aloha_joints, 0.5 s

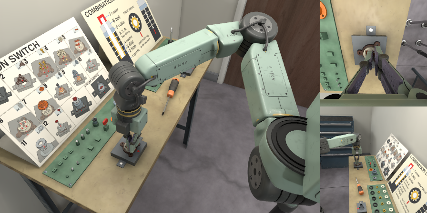R joints 70 110 -86 126 -72 82 144, 604 -27 866, 0 0 -100, -100 -3 0, 4. Torso joints 611. Base. Camera 359 332 1457, 28 -65 -71, -90 -43 4
[1.218, 1.915, -1.497, 2.207, -1.252, 1.423, 2.518, 0.03, 0.611, 0.000, 0.000, 0.000]

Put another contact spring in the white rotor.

[1.219, 1.917, -1.494, 2.207, -1.249, 1.424, 2.517, 0.16, 0.611, 0.000, 0.000, 0.000]
